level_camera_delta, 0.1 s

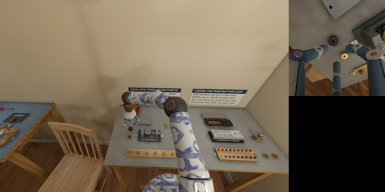R -101 714 540, 0 100 0, 41 0 -91, 42, tips 0 -29 146, 25 14 146, -25 14 147. Base. Camera 804, 0 64 77, 100 0 0

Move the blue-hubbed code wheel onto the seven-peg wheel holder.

R523489488500508500500t500500501i500500500m500500500 B500500500
